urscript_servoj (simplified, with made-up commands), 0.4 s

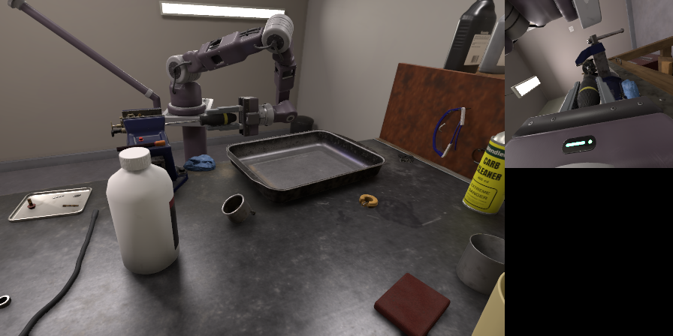R joints -56 66 36 123 -33 105 125, 277 93 1006, 35 -94 0, 10 3 -99, 35. Camera 1059 171 1256, -89 6 -46, 5 100 3
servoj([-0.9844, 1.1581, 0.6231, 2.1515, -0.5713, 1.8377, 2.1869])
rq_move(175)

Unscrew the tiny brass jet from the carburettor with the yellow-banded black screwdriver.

servoj([-0.9084, 1.1907, 0.7193, 2.1611, -0.5755, 1.8933, 1.8735])
rq_move(198)
